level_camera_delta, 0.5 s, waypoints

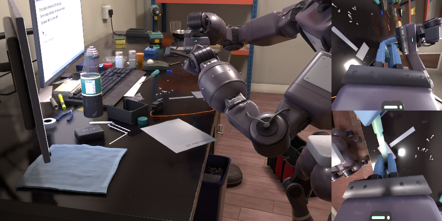R 117 377 1437, -4 89 -45, -97 6 21, 10. L 92 340 1357, -16 27 95, 45 -84 31, 12. Camera 1247, 0 37 93, 100 0 0

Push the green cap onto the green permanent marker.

R498497494500500500490 L500500500500500500488
